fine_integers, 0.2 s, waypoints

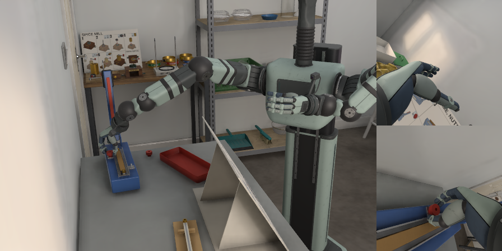R 569 -545 80, 0 -1 -100, -1 -100 1, 32, tips 13 17 104, 20 61 105, 5 61 105, -8 34 55. L 485 49 356, 37 -91 17, -92 -39 -10, 81, tips 13 10 103, 18 -89 104, 3 -89 105, -11 -90 102. Base. Camera 1606 509 755, -77 -52 -37, -54 84 -4
56864,-54500,7979,31314,-82,-28,3195,1255,1662,10394,1957,6123,10548,493,6112,10506,-824,3370,5518,48506,4865,35587,13040,-9803,16647,8060,1260,1027,10332,1775,-8899,10427,332,-8948,10526,-1057,-9013,10209,0,0,0

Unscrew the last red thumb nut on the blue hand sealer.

56867,-54487,7981,31317,191,-44,2490,1256,2062,10494,1958,5623,10548,493,5612,10506,-824,3385,5509,48559,4883,35557,13045,-9799,16644,8060,1260,1026,10333,1776,-8897,10428,332,-8946,10526,-1057,-9014,10208,4,3,2
